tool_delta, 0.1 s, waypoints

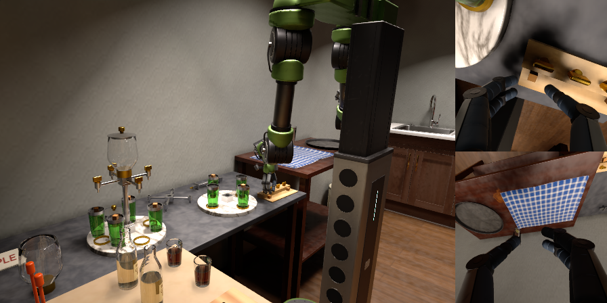R 680 113 1874, -33 87 38, -76 0 -65, 34, tips 0 -26 146, 12 25 147, -12 25 146. L 230 555 1490, 6 98 -19, 55 12 83, 43, tips 0 30 145, 12 -29 147, -12 -29 147. Base. Camera 608, 0 23 97, 100 -2 0

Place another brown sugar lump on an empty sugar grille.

R500500500499500501501t500499499i500500500m500501500 L500500500500500500500t500500500i500500500m500500500 B500500500
